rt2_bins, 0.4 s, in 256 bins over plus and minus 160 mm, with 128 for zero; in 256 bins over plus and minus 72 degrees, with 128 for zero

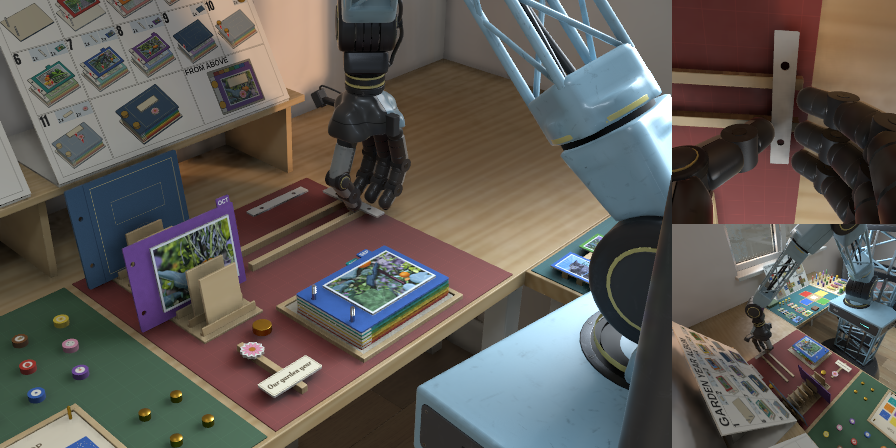R 670 -120 35, 0 0 -100, 12 -99 -1, 16, tips 0 -20 175, 30 19 178, 0 19 178, -30 19 178. Camera -335 735 747, 68 -54 -50, -62 -78 0

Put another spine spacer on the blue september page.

0 128 128 128 128 128 128 248 128 133 128 128 125 128 128 122 128 128 122 128
